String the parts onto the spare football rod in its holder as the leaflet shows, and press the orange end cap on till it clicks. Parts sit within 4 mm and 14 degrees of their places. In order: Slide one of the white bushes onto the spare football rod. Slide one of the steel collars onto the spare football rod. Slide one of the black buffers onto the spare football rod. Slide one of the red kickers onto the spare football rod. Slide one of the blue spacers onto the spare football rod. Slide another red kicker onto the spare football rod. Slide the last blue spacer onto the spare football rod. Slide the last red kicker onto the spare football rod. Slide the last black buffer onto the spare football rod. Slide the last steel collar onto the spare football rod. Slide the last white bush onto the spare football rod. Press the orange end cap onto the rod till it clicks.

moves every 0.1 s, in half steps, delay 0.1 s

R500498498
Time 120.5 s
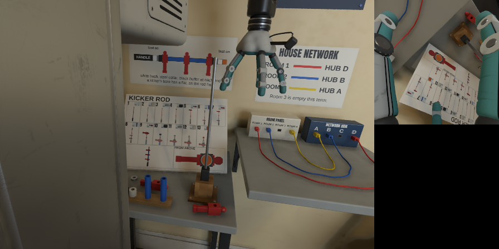C518 R550518406500600500404500527158t500410647i585472647m553573647r447573647l415472647e504377358

R500504498
R500516498e500518500
R500532498e498534498
R498544498e500544500
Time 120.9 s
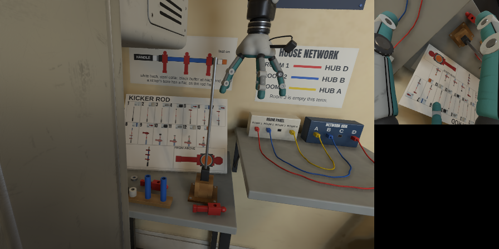C518 R550522406500600500404500527158t500410647i585472647m553573647r447573647l415472647e504381359

R498550498e504546504
R500546496e504544504
R500538496e500540500
R500536498e498540498
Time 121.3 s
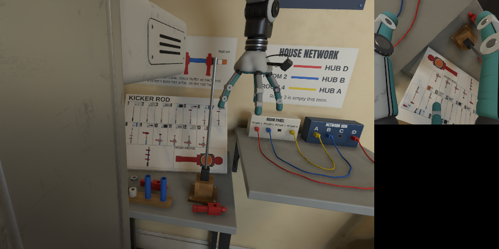C518 R550533406500600500404500527158t500410647i585472647m553573647r447573647l415472647e505391359

R500536498e498540498
R500528498e496536494
R500512498e496520496
hold
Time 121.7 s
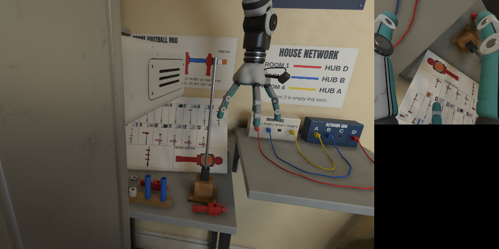C518 R550539406500600500404500527158t500410647i585472647m553573647r447573647l415472647e504398358

hold
hold
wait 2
R500500500
R500500502 B498500500
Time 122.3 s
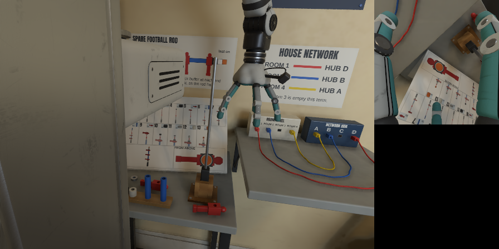C518 R550539406500600500404500527158t500410647i585472647m553573647r447573647l415472647e504398358

R500498504 B497500500
R500498504 B496500500
R503498510 B494500500
R505500512 B493501500
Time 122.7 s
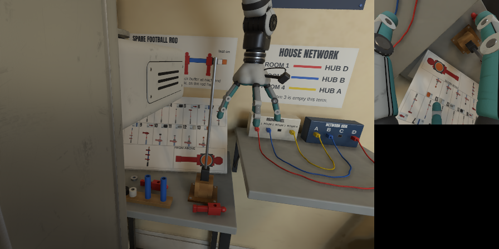C518 R550539406500600500404500527158t500410647i585472647m553573647r447573647l415472647e504399357

R505500512 B492501500
R503498516 B491500500
R505498518 B490500500
R508498519 B489500500
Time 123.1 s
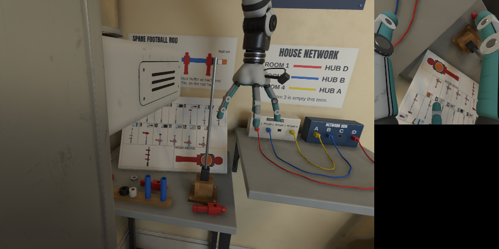C518 R550539406500600500404500527158t500410647i585472647m553573647r447573647l415472647e504400356

R508498521 B488501500
R508500521 B487501500
R508498523 B486501500
R508498525 B485500500
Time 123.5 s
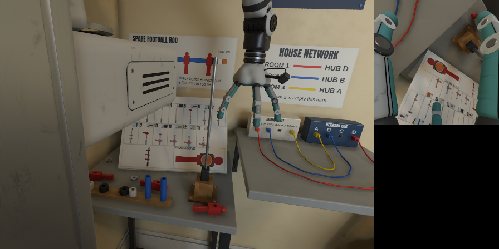C518 R550539406500600500404500527158t500410647i585472647m553573647r447573647l415472647e503403353

R508498527 B485500500
R510498527 B485501500
R508500529 B484501500
R508500529 B484501500
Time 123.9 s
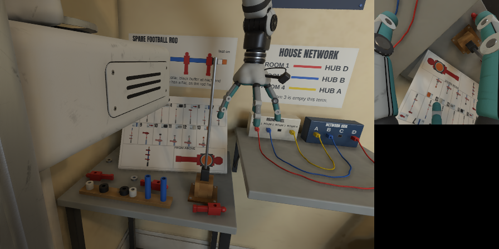C518 R550539406500600500404500527158t500410647i585472647m553573647r447573647l415472647e502406350

R510498527 B484501500
R510498529 B484501499
R510498529 B483500499
R508498527 B483500500
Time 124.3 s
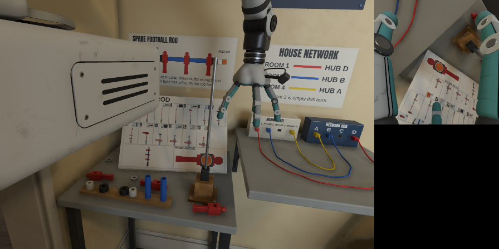C518 R550539406500600500404500527158t500410647i585472647m553573647r447573647l415472647e501409346

R508498527 B484501500
R508498529 B485501500
R508500529 B485501500
R510498525 B485501500
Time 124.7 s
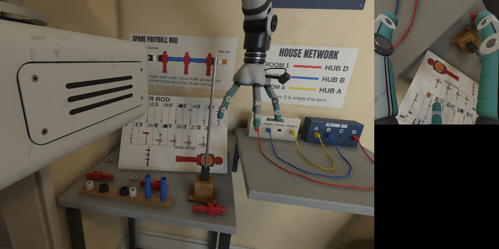C518 R550539406500600500404500527158t500410647i585472647m553573647r447573647l415472647e500413343

R510498521 B486500500
R508498521 B487500500
R508500521 B488501500
R506498522 B489501500
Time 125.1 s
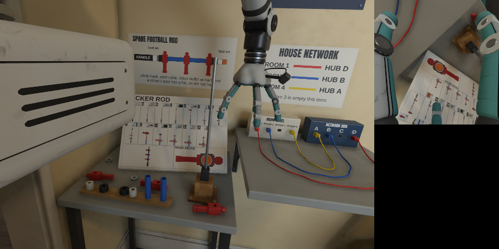C518 R550539406500600500404500527158t500410647i585472647m553573647r447573647l415472647e500416340

R504498520 B490500500
R505498516 B490500500
R505498512 B491500500
R503498510 B493500500
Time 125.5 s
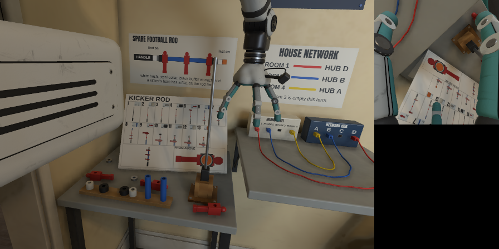C518 R550539406500600500404500527158t500410647i585472647m553573647r447573647l415472647e499419338

R503498510 B495501500
R503498508 B496501500
R502498504 B497500500
R502498500 B498500500
